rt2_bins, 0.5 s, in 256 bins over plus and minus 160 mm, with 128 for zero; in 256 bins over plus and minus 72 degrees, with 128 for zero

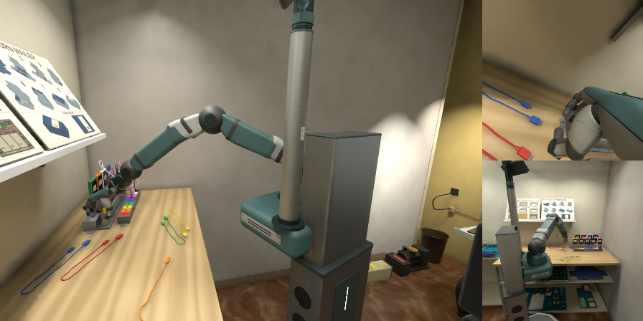R 521 577 88, 0 12 -99, 72 69 9, 16, tips 17 26 106, 18 68 108, 6 44 74. Base. Camera -462 631 501, 79 -58 -20, -59 -81 3

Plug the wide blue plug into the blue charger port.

0 116 152 79 116 128 142 214 128 128 128 128 128 128 128 128 128 128 128 128
